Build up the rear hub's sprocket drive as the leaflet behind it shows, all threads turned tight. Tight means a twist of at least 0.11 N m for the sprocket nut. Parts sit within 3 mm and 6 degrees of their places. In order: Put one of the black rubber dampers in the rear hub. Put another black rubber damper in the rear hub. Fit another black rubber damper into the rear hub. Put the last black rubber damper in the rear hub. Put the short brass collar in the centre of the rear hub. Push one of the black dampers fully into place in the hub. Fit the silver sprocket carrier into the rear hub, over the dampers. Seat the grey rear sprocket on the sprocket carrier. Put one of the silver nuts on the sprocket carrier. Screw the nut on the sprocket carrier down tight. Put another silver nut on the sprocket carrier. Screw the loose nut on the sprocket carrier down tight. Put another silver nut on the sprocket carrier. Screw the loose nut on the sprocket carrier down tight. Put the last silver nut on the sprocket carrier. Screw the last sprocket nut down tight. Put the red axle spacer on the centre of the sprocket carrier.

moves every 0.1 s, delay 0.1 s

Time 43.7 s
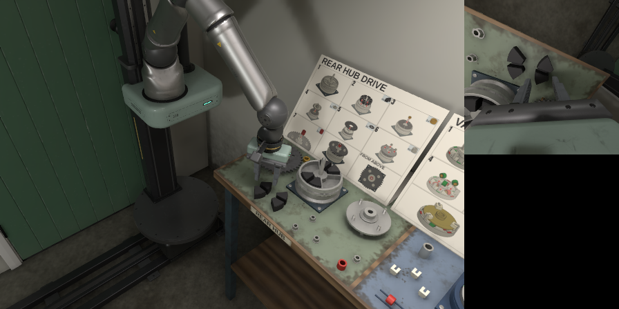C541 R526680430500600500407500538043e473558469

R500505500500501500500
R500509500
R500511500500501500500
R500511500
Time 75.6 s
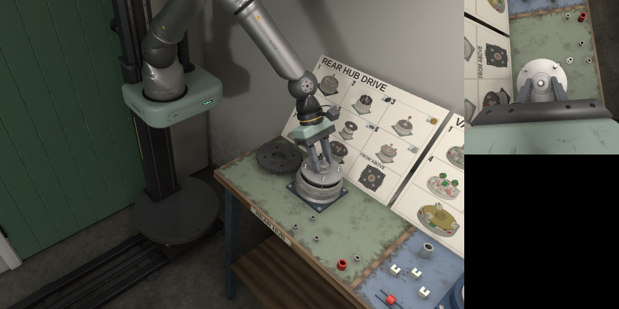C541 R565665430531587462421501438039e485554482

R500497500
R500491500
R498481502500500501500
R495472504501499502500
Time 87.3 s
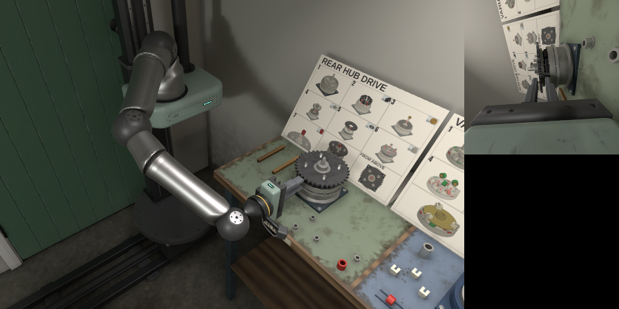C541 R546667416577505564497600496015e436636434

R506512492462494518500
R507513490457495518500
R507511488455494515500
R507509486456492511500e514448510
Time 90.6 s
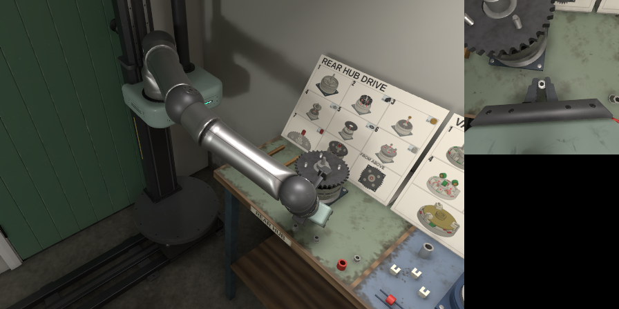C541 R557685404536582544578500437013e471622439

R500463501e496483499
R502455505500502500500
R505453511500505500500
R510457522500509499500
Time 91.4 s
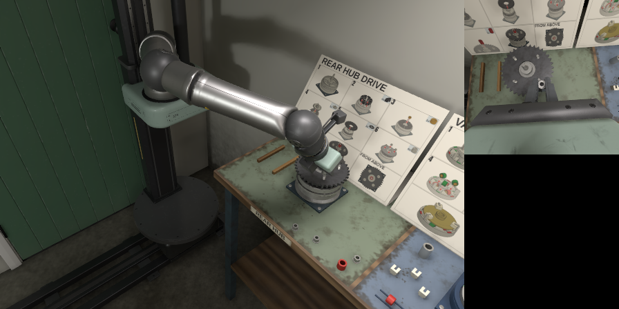C541 R563654418544582536563500422013e459598439

R503504507501503500500
R501505501
hold
hold
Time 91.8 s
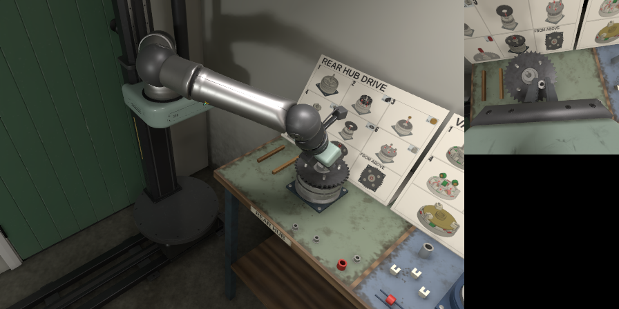C541 R565655421546582534559500420013e457594440

hold
R500507500
R500513500
R500515500
R500513500e498508498
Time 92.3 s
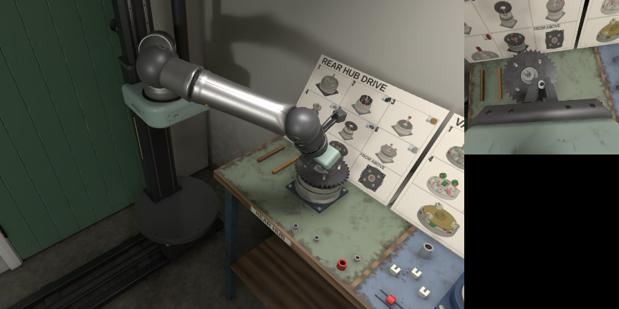C541 R565658421546582534560500420013e457596440

R500511500e497508498
R500509499499501500500
hold
R500508499500500501500
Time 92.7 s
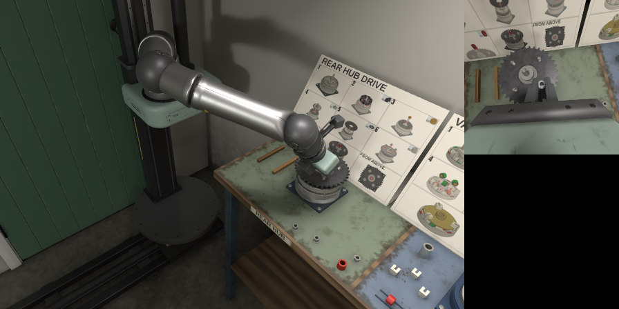C541 R565661421547582534559499419013e457598439

hold
hold
R500504499
R500501499
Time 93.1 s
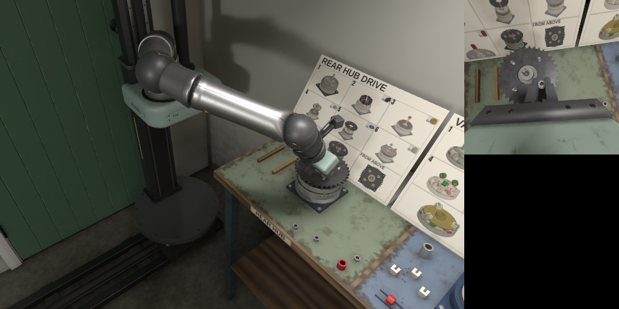C541 R565661421547582534559500419013e457598439

hold
R500501498
R500504499
R500506500
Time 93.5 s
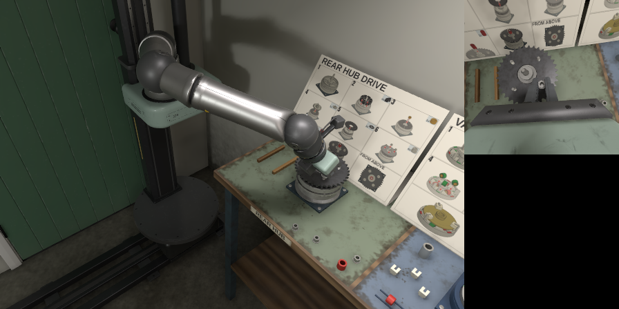C541 R565661420546582534559500419013e457598439

R500503500
hold
hold
R500500500500500500510
R500500500500500500509
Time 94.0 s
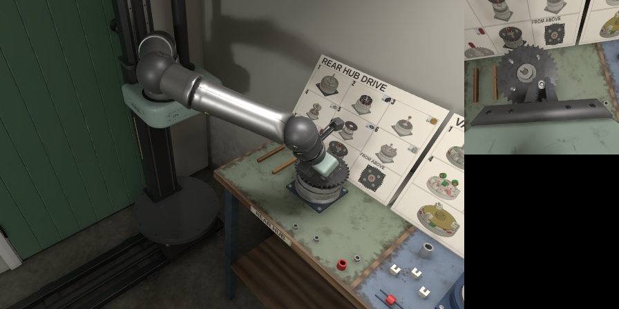C541 R565663420546582534559500419013e457599439

hold
hold
R500501500499497501500
R499501501497491504500
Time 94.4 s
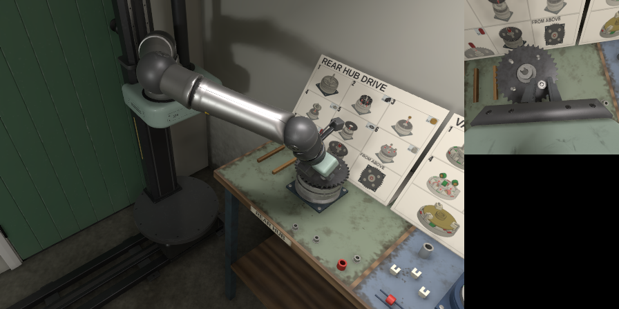C541 R565663420546582534559500419022e457599439

R498502502492481508500
R497502501486469512500
R497502500480460514500
R498501499475456512500
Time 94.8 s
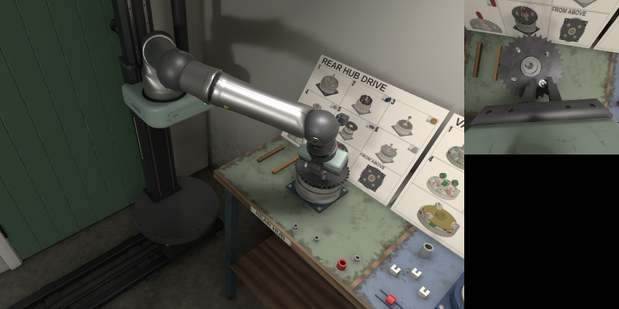C541 R563664421522592532584499446022e468598442

R499499498474453508500e523487514
R500499497477450503500
R501501497484448500500
R501500499492446499500
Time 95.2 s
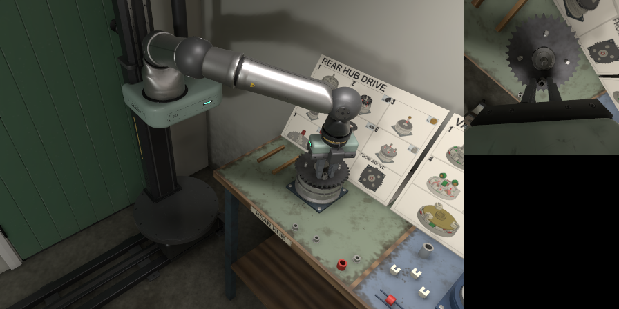C541 R563664420500600503598499518022e479593448

R501500500498447500500
R500501500500450500500e497510495
R500501500500460500500
R500501500500473500500
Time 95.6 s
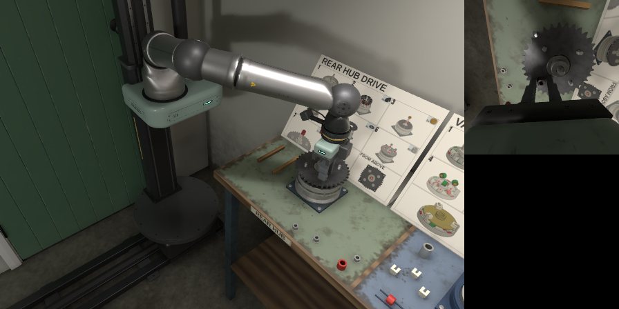C541 R563664420500600499558500582022e478594447

R500500500500485500500
R500500500500494500500
R500500500
hold
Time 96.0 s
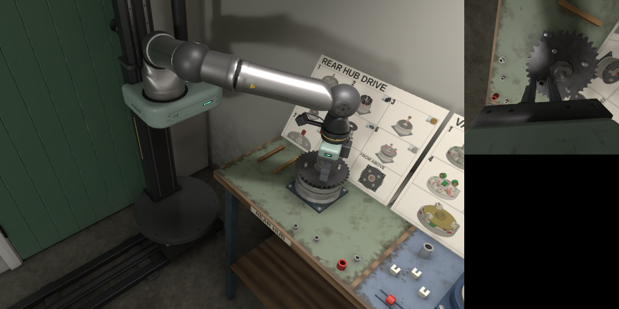C541 R564664420500600499540500592022e477595446

hold
R500500500500500500485
hold
hold
hold
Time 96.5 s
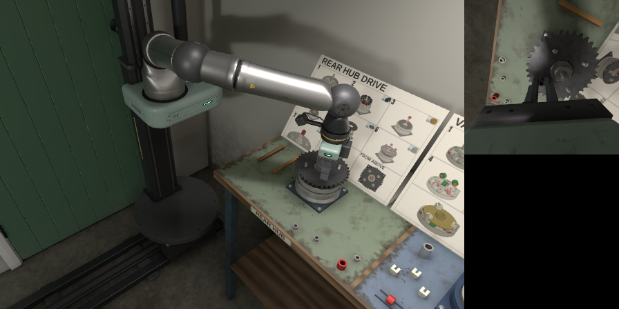C541 R563664420500600499540500592013e477595446

R500500500500507500500
R500500500500518500500
R500500501500531500500e502498501
R500500501501544500500
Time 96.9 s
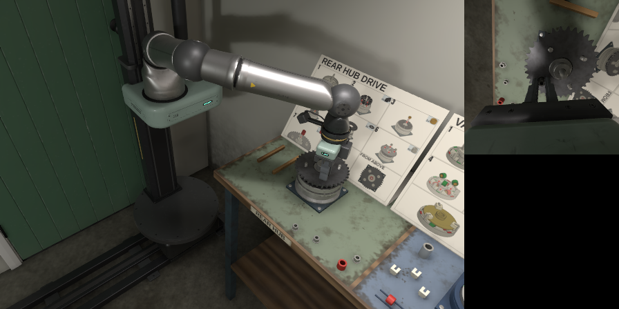C541 R563664420500600499557500582013e477594446

R500500501501552500500
R500500500500554500500
R500500500500554499500e502493503
R500500500500554499500
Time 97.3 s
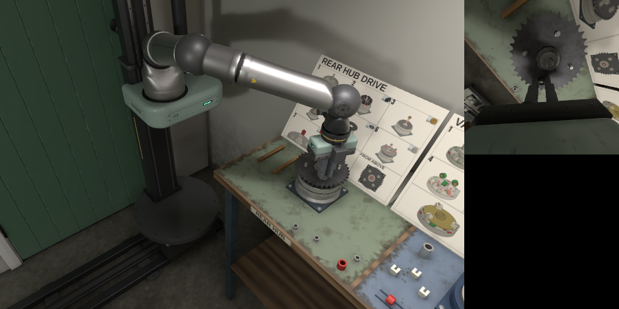C541 R563664420500600500598500518013e479591448

R501500500500555500500
R501500500500555500500
R500500500500554499500e502493504
R500500500500554499500
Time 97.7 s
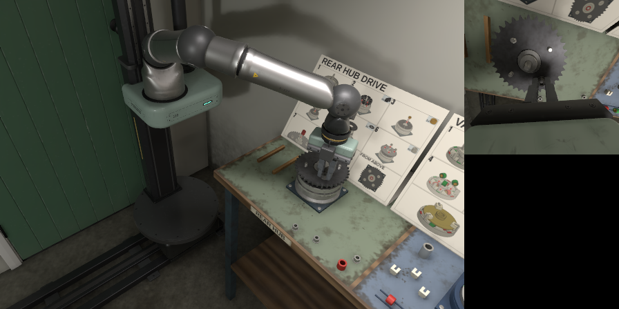C541 R563664420500600500579500439013e480588451

R500500500500555499500
R500500500500555500500
R500500500500555500500e504493506
R500500500500555500500
